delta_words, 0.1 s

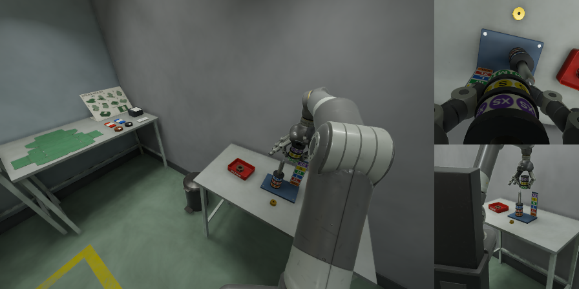R 384 478 585, -1 100 0, -91 -1 42, 46, tips 0 -37 175, 30 108 170, 0 33 178, -30 98 175. Base. Camera 1544, 0 58 82, 100 0 0

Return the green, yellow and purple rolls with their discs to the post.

R left 24 down 4 away 18 ccw 1 close 15t500514496i500501499m500479494r500500500 B500500500
